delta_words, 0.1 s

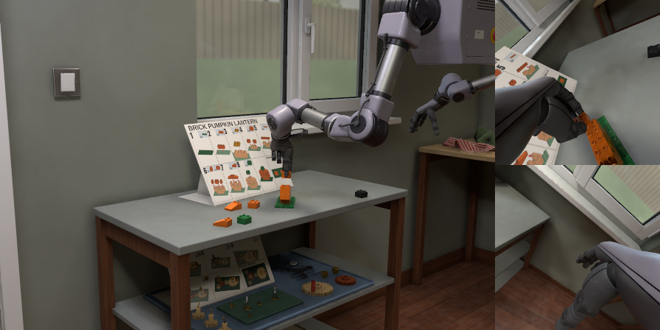R 734 279 2282, 0 100 0, -64 0 77, 96, tips 15 -12 123, 26 105 124, 5 106 125, -16 106 122, -40 102 103. L 137 374 1878, 1 100 0, -15 1 -99, 10, tips 15 -34 124, 22 -59 126, 5 -60 125, -12 -43 55, -28 -40 50. Base. Camera 477, 0 18 98, 100 0 0

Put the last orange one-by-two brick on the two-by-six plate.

R left 1 tipaway 0 L right 2 down 14 away 4 ccw 2 close 10t503477491i499513495m500510495r500500500l500500500 B500500500
